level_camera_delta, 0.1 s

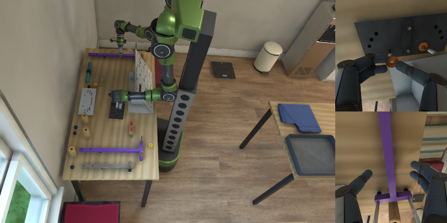R -176 1568 1705, -1 100 8, -11 -8 99, 80, tips 0 -49 146, 12 48 147, -12 48 147. L -115 1570 1138, 1 100 8, 20 -8 98, 13, tips 0 17 129, 12 -14 130, -12 -14 130. Base. Camera 2446, 12 81 58, 99 -15 0

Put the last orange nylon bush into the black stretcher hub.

R500500500500500500501t500501500i500500500m500500500 L500502498500501500487t500497498i500503499m500503499 B500500500
